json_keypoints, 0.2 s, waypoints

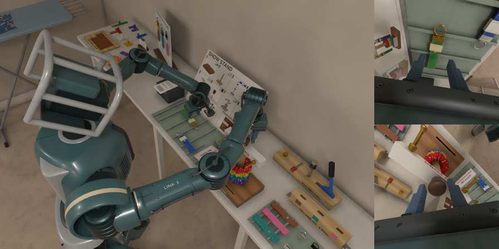R 579 -4 1055, -2 2 -100, -93 36 2, 43. L 506 370 866, -7 33 -94, -98 -22 0, 44. Base. Camera 134 -652 1932, 22 65 -72, 95 -32 -1
{"right": {"points": [581.5, -6.2, 1175.3, 608.5, -15.4, 1054.6, 550.1, 7.0, 1056.1]}, "left": {"points": [514.6, 330.3, 979.1, 474.7, 363.2, 866.3, 536.7, 377.3, 866.3]}, "base": [0.0, 0.0, 0.000]}

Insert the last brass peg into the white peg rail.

{"right": {"points": [581.8, -6.5, 1175.4, 612.2, -17.0, 1054.6, 546.8, 8.0, 1056.3]}, "base": [0.0, 0.1, 0.000]}
